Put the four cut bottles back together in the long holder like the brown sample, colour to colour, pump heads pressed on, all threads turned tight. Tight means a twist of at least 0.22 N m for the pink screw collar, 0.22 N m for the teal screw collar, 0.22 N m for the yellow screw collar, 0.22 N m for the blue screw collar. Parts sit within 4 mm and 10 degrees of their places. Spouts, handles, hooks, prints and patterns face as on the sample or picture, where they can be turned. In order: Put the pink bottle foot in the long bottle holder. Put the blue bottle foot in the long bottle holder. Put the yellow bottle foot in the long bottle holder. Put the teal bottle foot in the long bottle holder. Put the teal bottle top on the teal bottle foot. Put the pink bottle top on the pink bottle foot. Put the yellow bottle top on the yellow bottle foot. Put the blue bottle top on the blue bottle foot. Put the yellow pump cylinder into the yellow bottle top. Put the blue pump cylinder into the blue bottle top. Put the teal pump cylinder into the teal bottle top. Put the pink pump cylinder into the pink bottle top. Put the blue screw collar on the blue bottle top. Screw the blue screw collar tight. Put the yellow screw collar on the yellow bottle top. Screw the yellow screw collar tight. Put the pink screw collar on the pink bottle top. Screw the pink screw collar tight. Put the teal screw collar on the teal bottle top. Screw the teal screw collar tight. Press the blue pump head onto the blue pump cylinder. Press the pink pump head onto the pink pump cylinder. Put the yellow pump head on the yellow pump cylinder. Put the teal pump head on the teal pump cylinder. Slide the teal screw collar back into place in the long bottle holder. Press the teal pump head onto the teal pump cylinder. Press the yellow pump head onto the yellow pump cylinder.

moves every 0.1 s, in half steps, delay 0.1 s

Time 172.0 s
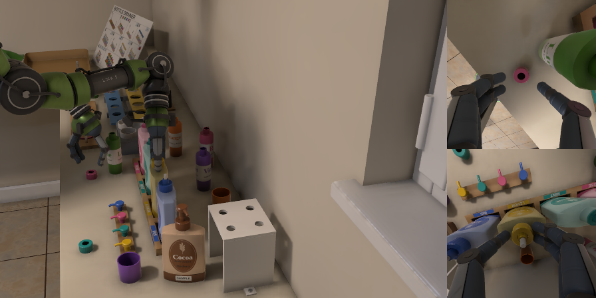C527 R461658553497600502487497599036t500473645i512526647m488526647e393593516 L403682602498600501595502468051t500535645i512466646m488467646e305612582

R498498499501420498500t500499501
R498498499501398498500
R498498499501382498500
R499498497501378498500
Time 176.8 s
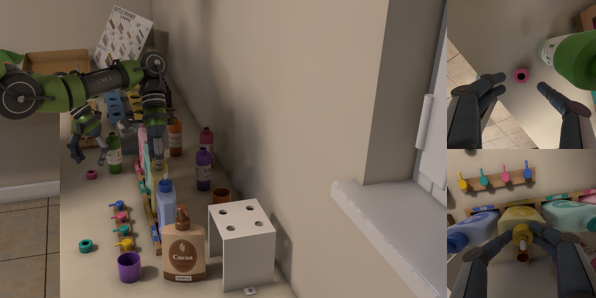C527 R461657553500600502480498598025t500479646i512520646m488522647e390595514 L403683602498600501595502468051t500535645i512466646m488467646e305612582

hold
Rt500509497i500494498
hold
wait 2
R498500499
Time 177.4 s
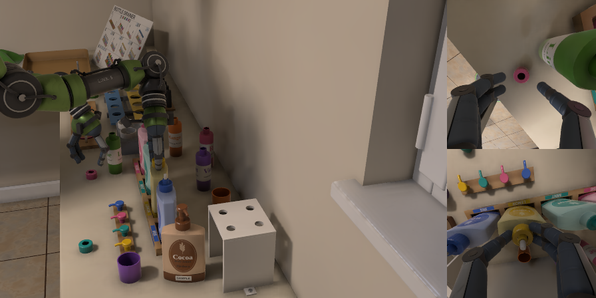C527 R461657554500600502481498598027t500478646i512521647m488522647e391595515 L403682602498600501595502468051t500535645i512466646m488467646e305612582

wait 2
Rt500506498i500496499m500494498
Rt500502500i500499500m500498500
Rt500499500i500501500m500501500
Rt500498500i500502500m500502500
Rt500497500i500503500m500504500
Rt500496500i500505500m500505500
Rt500496500m500503500
hold
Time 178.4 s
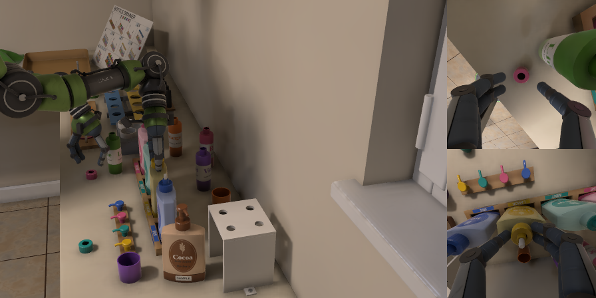C527 R461658554500600502481498598035t500474646i512525647m488527647e391595515 L403683602498600501595502468051t500535645i512466646m488467646e305612582

hold
Rt500500499m500499499
R499498497500496500500
R499498497500478500500
R498498499500456500500
R498500499502424501500
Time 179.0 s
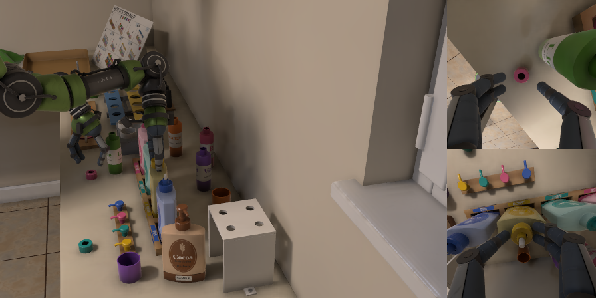C527 R461658554500600502478498597037t500472645i512526647m488526646e390595515 L403682602498600501595502468051t500535645i512466646m488467646e305612582

R498500499502402501500
R499500497500386500500
R499498497501382498500
R499498497501380498500
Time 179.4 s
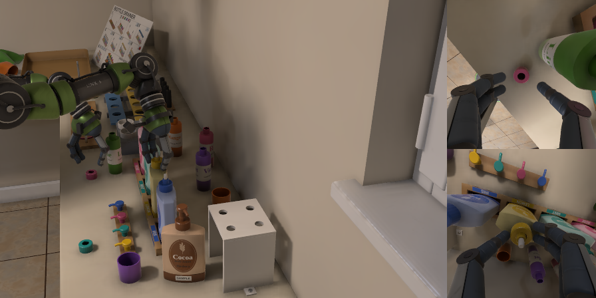C527 R461658554498600502433497574037t500472645i512526647m488526646e384600510 L403682602498600501595502468051t500535645i512466646m488467646e305612582

R499498497501380498500
R499498497501380498500
R498498499501384498500
R499498497501398498500
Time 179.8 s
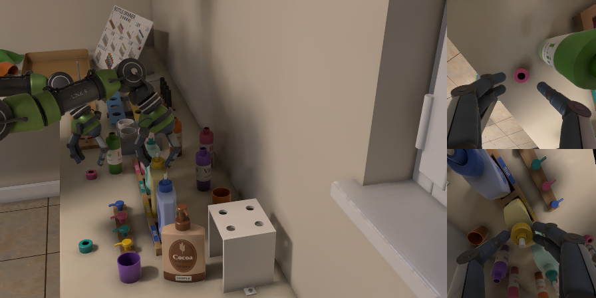C527 R461658554497600500401497512037t500472645i512526647m488526646e377605503 L403682602498600501595502468051t500535645i512466646m488467646e305612582

R500498500501418498500
R501498498501450498500
hold
hold
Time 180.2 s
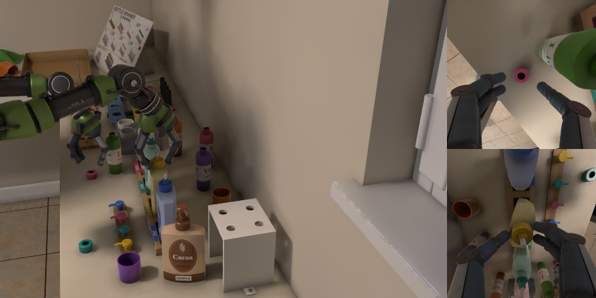C527 R461658554498600499408498461037t500472645i512526647m488526646e375607498 L403682602498600501595502468051t500535645i512466646m488467646e306612582

hold
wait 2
Rt500503500i500496500m500497500
Rt500504500i500495500m500496500
Rt500504500i500495500m500496500
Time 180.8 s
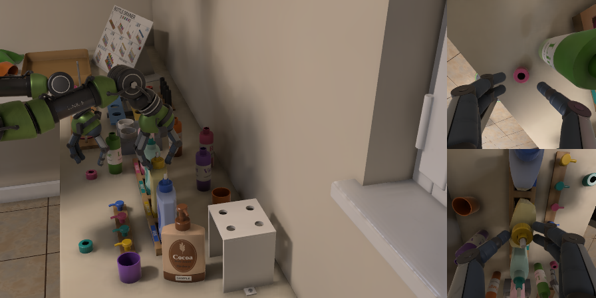C527 R461658554498600499409498459032t500475645i512524647m488524646e375607498 L403682602498600501595502468051t500535645i512466646m488467646e306612582

Rt500504500i500495500m500496500
Rt500504500i500495500m500496500
Rt500499500i500500499m500496500
Rt500503499i500497499m500498499
Rt500508498i500494498m500496499
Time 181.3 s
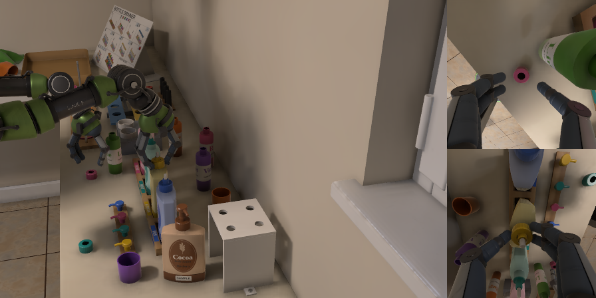C527 R461658554498600499409498459028t500476645i512521647m488521647e375607498 L403682602498600501595502468051t500535645i512466646m488467646e306612582

Rt500510497i500493498m500495498
Rt500507498i500495499m500496499
R498498499500502500500t500507498i500494499m500495499
R498498499500520500500i500493498
R497498497500544500500
R497498497500576500500
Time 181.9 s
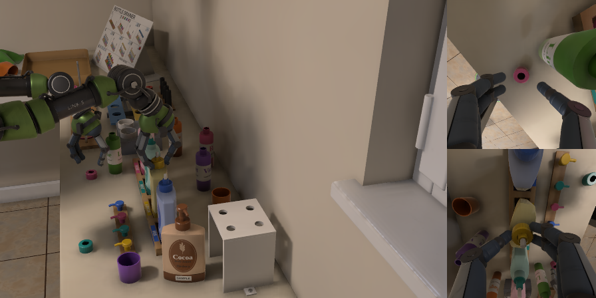C527 R461658554498600499408498461026t500478645i512521647m488521646e375607498 L403682602498600501595502468051t500535645i512466646m488467646e306612582

R497498497500600500500m500494498
R498498499500614500500t500508498
R500498500501620498500
R500498500499620497500i500493498m500494498
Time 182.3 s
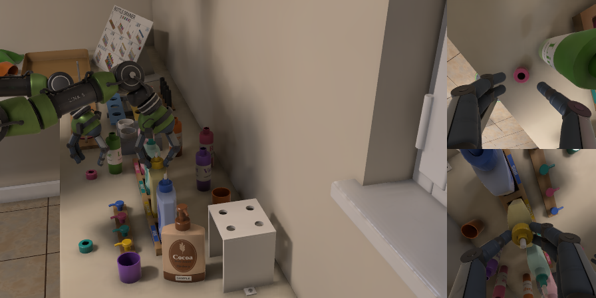C527 R461658553497600501402497520026t500478645i512520646m488521646e378605504 L403682602498600501595502468051t500535645i512466646m488467646e306612582

R500498500498620499500t500509497i500492498m500493498
R498498499498620499500t500510497i500491498m500492498
R499498497500618500500
R499498497500602500500
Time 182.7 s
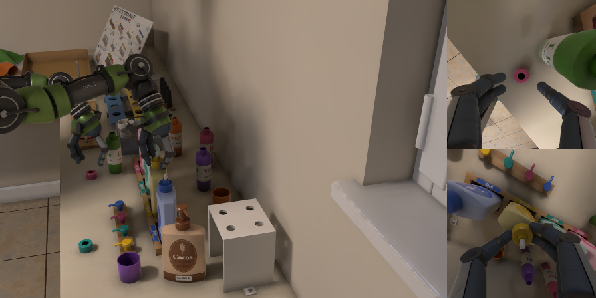C527 R461658554498600502432498574026t500478645i512520647m488521646e384601510 L403682602498600501595502468051t500535645i512466646m488467646e306612582

R499498497500582500500
R499498497498550499500
hold
R497498497500508500500
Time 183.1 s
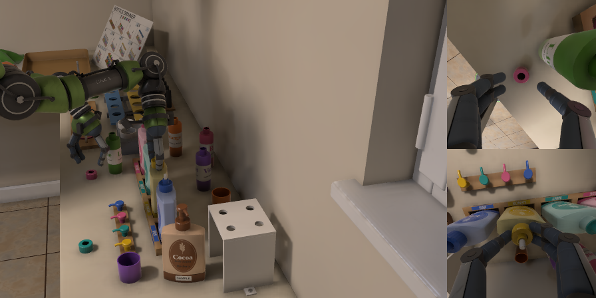C527 R461658554500600502478498598026t500478645i512520647m488521646e390595515 L403683602498600501595502468051t500535645i512466646m488467646e305612582

hold
hold
hold
Rt500505499i500495499m500496499
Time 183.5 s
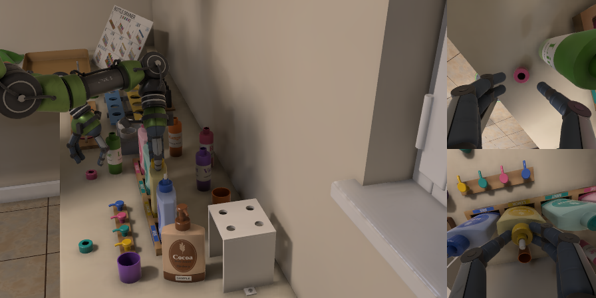C527 R461658553500600502481498598026t500477645i512520647m488521647e391595515 L403683602498600501595502468051t500535645i512466646m488467646e305612582

Rt500501500i500499500m500499500
Rt500499500i500501500m500501500
Rt500498500i500503500m500503500
Rt500497500i500504500m500504500
Rt500497500
Ri500504500m500503500
hold
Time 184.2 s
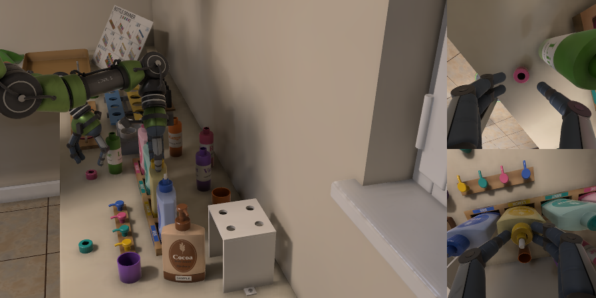C527 R461658553500600502481498598034t500474645i512525647m488525647e391595515 L403682602498600501595502468051t500535645i512466646m488467646e305612582

R498498499500490500500
R498498499500470500500
R498500499500442500500
R500500500500414500500
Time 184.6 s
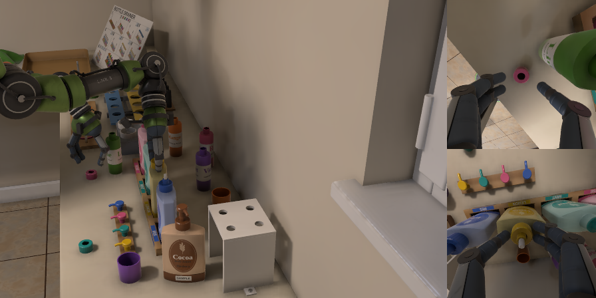C527 R461658553499600502476498597037t500473645i512527647m488526647e390596514 L403683602498600501595502468051t500535645i512466646m488467646e305612582

R499500497500394500500
R499498497500384500500
R499498497501380498500i500499499
R499498497501380498500
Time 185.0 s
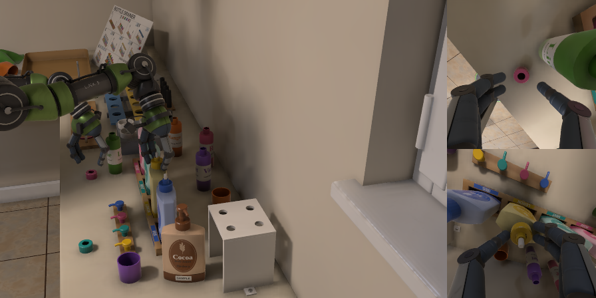C527 R461658554498600501428497569037t500473645i512527647m488526647e383601509 L403682602498600501595502468051t500535645i512466646m488467646e305612582

R499498497501380498500
R499498497501380498500
R499498497501388498500
R501498498501406498500
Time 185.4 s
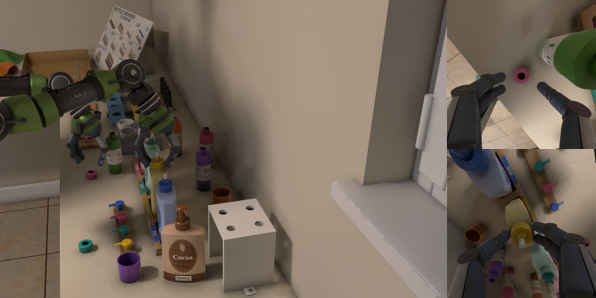C527 R461658554497600500400497505036t500473645i512526646m488526647e376606502 L403682602498600501595502468051t500535645i512466646m488467646e305612582

R500498500501432498500
R500498500501460498500
hold
hold
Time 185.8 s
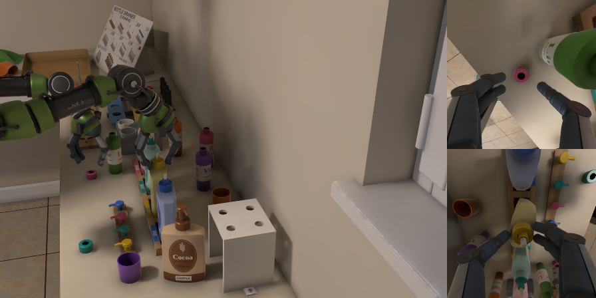C527 R461658554499600499409498459036t500473645i512526646m488526647e375607498 L403682602498600501595502468051t500535645i512466646m488467646e306612582

hold
hold
Rt500505500i500496500m500495500
hold
Rt500505500i500496500m500495500
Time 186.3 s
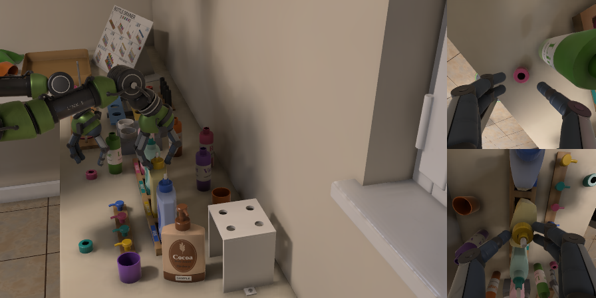C527 R461658554499600499409498458032t500475645i512524646m488524647e375607498 L403682602498600501595502468051t500535645i512466646m488467646e306612582

Rt500505500i500496500m500495500
Rt500501500i500501500m500499500
Rt500504499i500498500m500497499
Rt500508497i500494498m500493498
Rt500511496i500491498m500491497
hold
Ri500491498m500490497
R497498497500510500500t500510497
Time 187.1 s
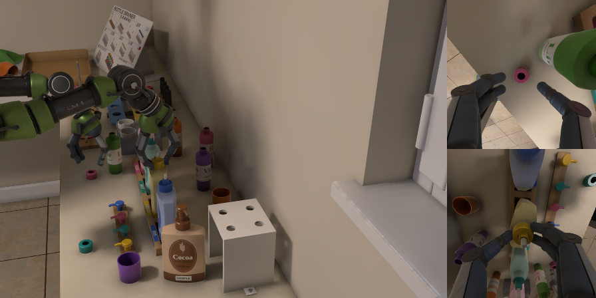C527 R461658554499600499409498458026t500479645i512522646m488521647e375607498 L403683602498600501595502468051t500535645i512466646m488467646e306612582

R497498497500530500500
R497500497500558500500
R497500497500586500500
R499500497500606500500
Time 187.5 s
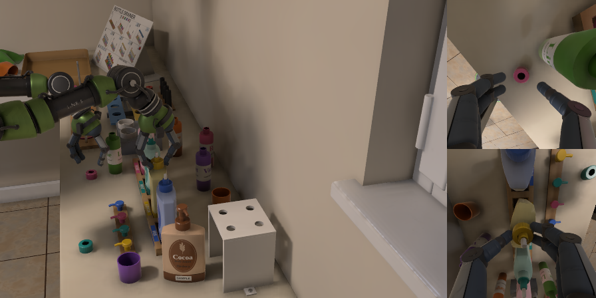C527 R461658554498600499403498478025t500479645i512522646m488521647e375607500 L403682602498600501595502468051t500535645i512466646m488467646e305612582

R499500497500618500500
R500500500500620500500
R500500500500622500500
R498500499498620499500
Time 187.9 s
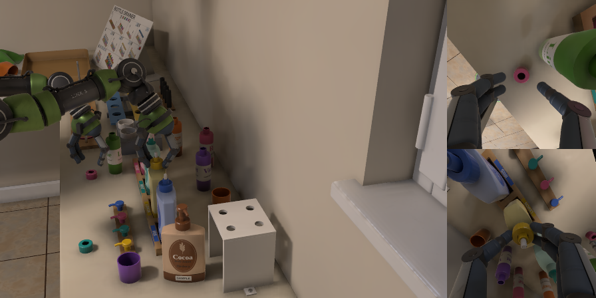C527 R461658553498600501410497544025t500479645i512522646m488521647e380603506 L403682602498600501595502468051t500535645i512466646m488467646e306612582

R498500499498620499500
R498498499498612499500
R499498497500596500500
R499498497500570500500
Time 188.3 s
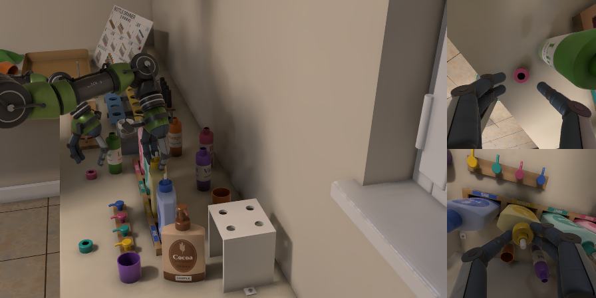C527 R461658553499600502452498588025t500479645i512522646m488521647e387598512 L403682602498600501595502468051t500535645i512466646m488467646e306612582

R499498497500540500500
hold
hold
hold
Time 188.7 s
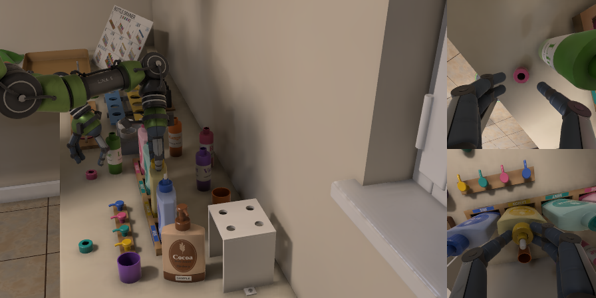C527 R461658553500600502481498598025t500479645i512522646m488521647e391595515 L403683602498600501595502468051t500535645i512466646m488467646e305612582

Rt500508498i500493498m500493498
Rt500503499i500497499m500497499
Rt500499500i500501500m500501500
Rt500498500i500502500m500502500
Rt500497500i500503500m500503500
Rt500497500i500504500m500504500
Rt500497500
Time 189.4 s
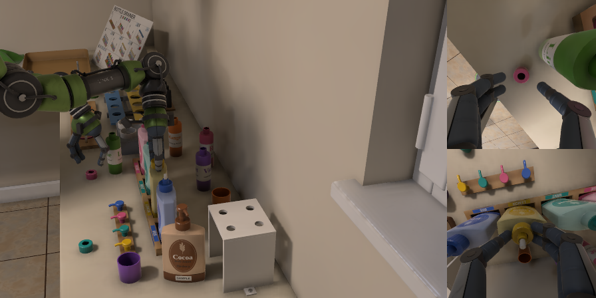C527 R461658553500600502481498598031t500476645i512524647m488524647e391595515 L403683602498600501595502468051t500535645i512466646m488467646e305612582

Ri500501500
R496500499500498500500
R499500497500480500500t500499500
R499500497500456500500
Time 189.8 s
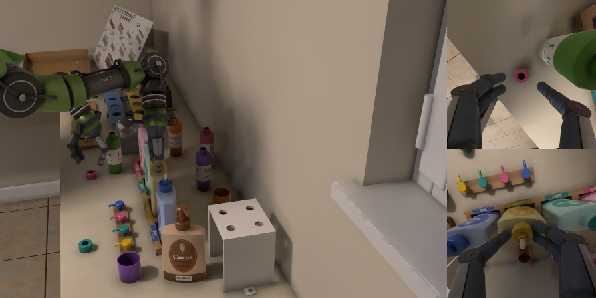C527 R461658553499600502479498598036t500473645i512526647m488526647e390595515 L403683602498600501595502468051t500535645i512466646m488467646e305612582

R499498497500426500500
R499498497500402500500
R499498497500388500500
R501498498501382498500
